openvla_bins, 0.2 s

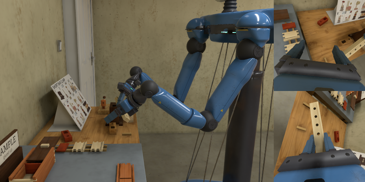R -84 81 1349, -36 84 -40, -68 -53 -51, 32. L -104 114 1117, -69 55 47, 44 -21 88, 94. Base. Camera 540, 0 -97 -23

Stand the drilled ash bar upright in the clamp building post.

121 99 143 153 103 165 49 128 128 128 128 128 128 255 128 128 128
